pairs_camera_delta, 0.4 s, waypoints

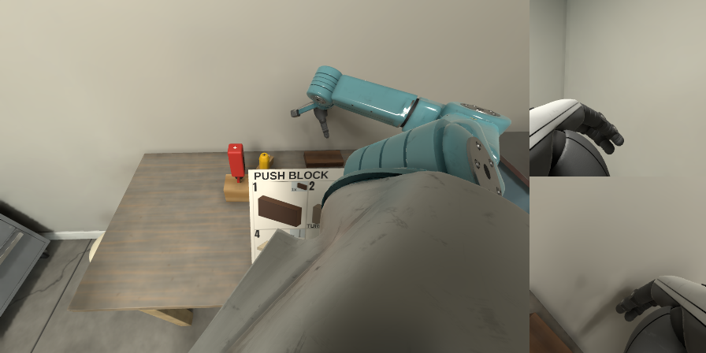R 200 -178 712, 35 59 73, 4 -78 62, 92, tips 15 -6 124, 21 101 126, 4 101 125. L -508 130 168, 7 -28 96, 78 61 12, 60, tips 15 -10 124, 21 -84 126, 4 -84 125. Base. Head -55 49. Camera 628, 0 -65 -76

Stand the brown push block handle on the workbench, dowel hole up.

R: position x=+48 y=+67 z=+136 rotation rx=-2.1 ry=-3.0 rz=-4.1 grip=-1 thumb thumb_x=+0 thumb_y=-1 thumb_z=+0 index index_x=+0 index_y=+0 index_z=+0 middle middle_x=+0 middle_y=+1 middle_z=+0 | L: position x=-4 y=-6 z=+49 rotation rx=-1.6 ry=-2.7 rz=+9.0 grip=-1 thumb thumb_x=+0 thumb_y=+0 thumb_z=+0 index index_x=+0 index_y=+0 index_z=+0 | base forward=+0 left=+0 turn_left=+0.0
